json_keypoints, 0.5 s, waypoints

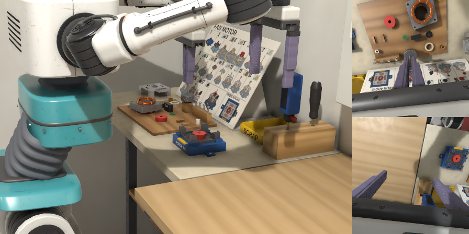R 480 -225 257, 0 0 -100, 0 100 0, 128. L 516 284 121, 0 0 -100, -1 100 0, 8. Base. Camera -267 -1302 575, 40 86 -31, 91 -42 2
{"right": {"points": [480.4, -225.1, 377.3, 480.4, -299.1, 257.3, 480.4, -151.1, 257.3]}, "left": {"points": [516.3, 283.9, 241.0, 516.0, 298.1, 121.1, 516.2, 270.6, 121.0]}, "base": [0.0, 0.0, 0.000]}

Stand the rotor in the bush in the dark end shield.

{"left": {"points": [512.5, 274.5, 311.5, 512.2, 284.8, 191.5, 512.4, 264.8, 191.5]}, "base": [-0.1, 0.0, 0.000]}
